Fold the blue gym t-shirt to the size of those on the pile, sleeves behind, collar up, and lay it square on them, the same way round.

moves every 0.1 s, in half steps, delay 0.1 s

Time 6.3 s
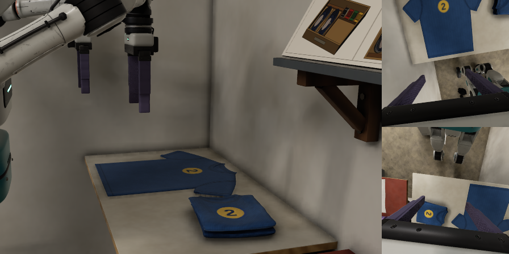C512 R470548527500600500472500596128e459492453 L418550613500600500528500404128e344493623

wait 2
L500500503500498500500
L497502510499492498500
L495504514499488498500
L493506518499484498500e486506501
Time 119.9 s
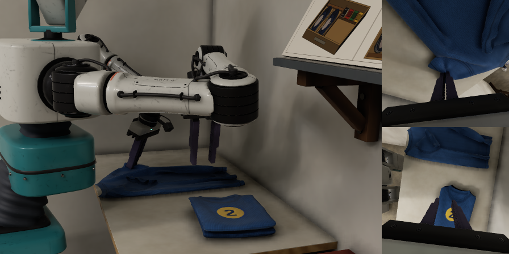C512 R509584533495599517595500530038e519530448 L452618631466593517454500411005e415520648

L501486494500494500500
L500486493498492501500
L500484493500490503500
L498482494500488503500
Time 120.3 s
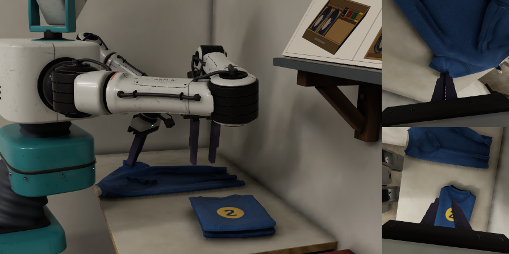C512 R509584533495599517595500530038e519530448 L452615629465593515459499409004e414519648

L496480488501486504500
L497478485502486506500
L497476485502484506500
L497476482501482504500
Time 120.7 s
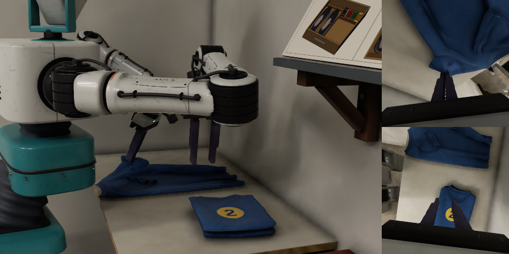C512 R509584533495599517595500530038e519530448 L451610627461591512469499405004e415517647

L499476481502482506500
L500478480502482506500
L502478476502478506500
L504480472499474506500e517492490
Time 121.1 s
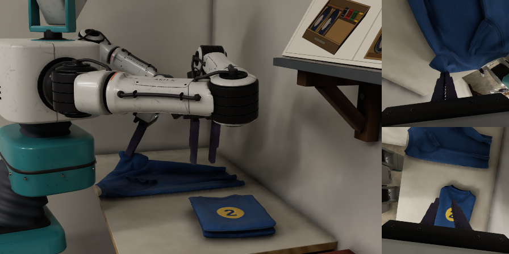C512 R509584533495599516595500530038e519530448 L451605622456589507483499401003e417516646

L508480470499474506500
L508480467500472507500
L508480464500472507500
L508484464499472506500
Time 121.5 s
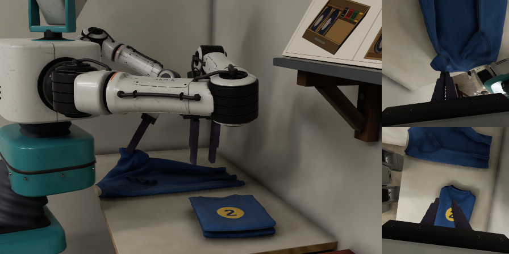C512 R509584533495599516595500530038e519530448 L453600615451587497504499400003e420514644

L510486466499472506500
L508490467499472506500
L509496469500474503500
L508502470500474500500
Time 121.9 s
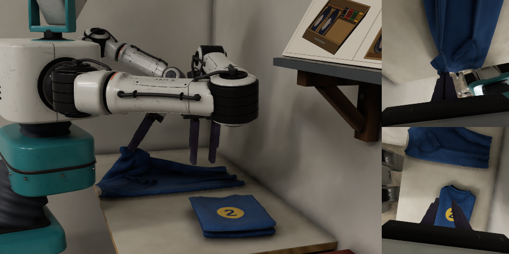C512 R509584533495599516595500530038e519530448 L455597608449585486525500403003e423515643

L509506471502474496500e494494502
L507512472504476495500
L507516472504476495500
L507520475501476494500
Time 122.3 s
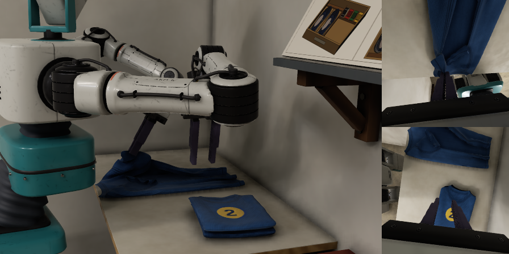C512 R509584533495599517595500530038e519530448 L456599601454587479543501410004e423514643

L506520478501478494500
L506520481502480493500
L506520481504480495500
L504518482502482496500
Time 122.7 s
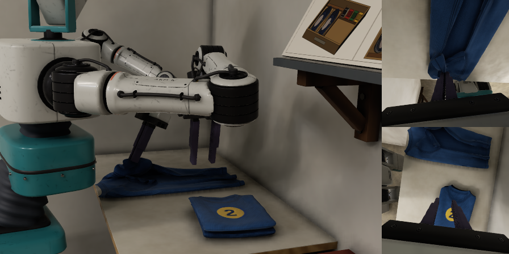C512 R509584533495599517595500530038e519530448 L458604597462589474557500418004e421516644

L503518488502484496500
L503518488502486496500
L502516489502490496500
L503516490503490498500
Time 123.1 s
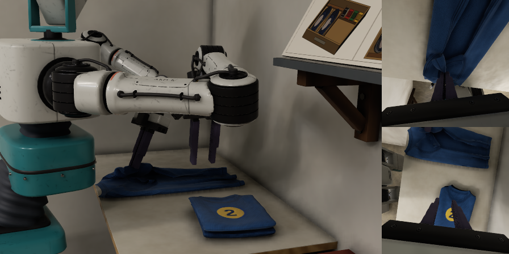C512 R509584533495599517595500530038e519530448 L459608593468590471566500425004e420517645

L503516490503490498500
L502516493502492496500e505498496
L501516494502492496500
L501514494503492498500
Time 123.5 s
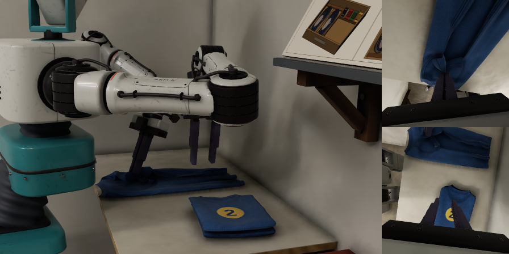C512 R509584533495599516595500530038e519530448 L459611592472592471571500430004e420517645

L501512494502494499500
L502510496502494499500
L502508499
hold
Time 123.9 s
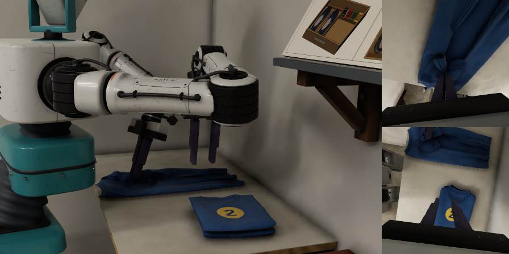C512 R509584533495599517595500530038e519530448 L459614591474592472574500433004e420517645

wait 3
L500498497
L501496494
L501494492
L503494490502500499500
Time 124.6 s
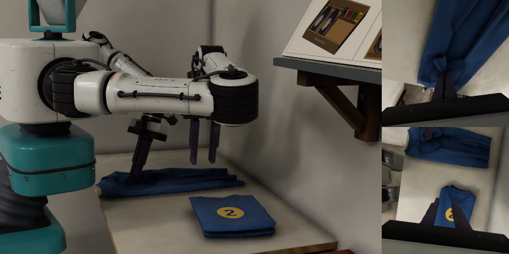C512 R509584533495599517595500530038e519530448 L459614590474592472574500433004e420517645

L505496489
L503498488
L503498488499500498500
L503500488
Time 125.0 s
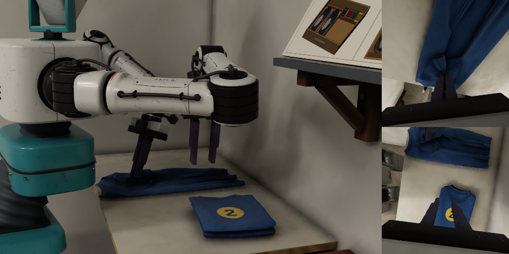C512 R509584533495599517595500530038e519530448 L460613588475593472574501433004e422517644

L502502489
L502504489
L502504489
L503504490
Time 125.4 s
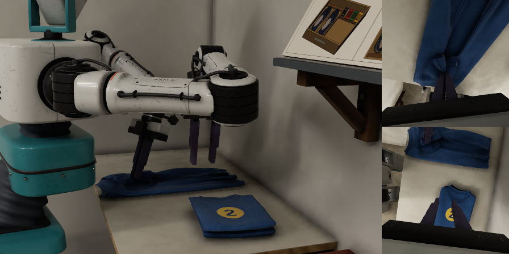C512 R509584533495599517595500530038e519530448 L461613585475593472574500433004e423517643

L501504492
L501504494
L500504497
hold
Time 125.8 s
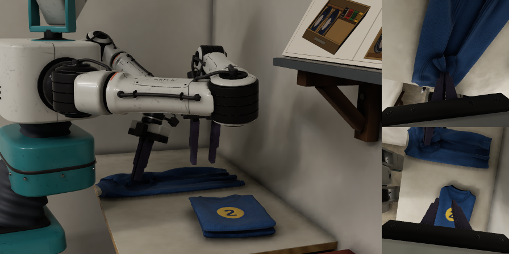C512 R509584533495599517595500530038e519530448 L461614583475593472574500433004e424517643

hold
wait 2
L503500498500500500510
L506498495500500500515
L507498492
